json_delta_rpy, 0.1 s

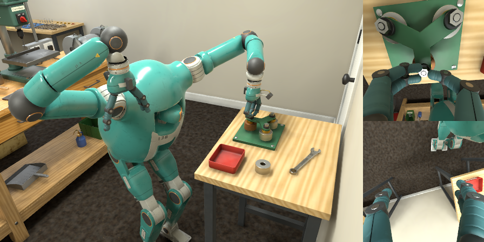R 280 -300 1161, 0 0 -100, 0 100 0, 126, tips 0 -75 146, 12 74 147, -12 74 147. L 379 287 935, -1 1 -100, 11 -99 -1, 10, tips 0 16 129, 12 -10 131, -12 -11 131. Base. Camera 957 -749 1591, -61 62 -50, 73 68 -5

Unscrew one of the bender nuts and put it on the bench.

{"left": {"rotation": {"roll": 0.3, "pitch": -0.3, "yaw": 12.7}, "grip": 0.00}}
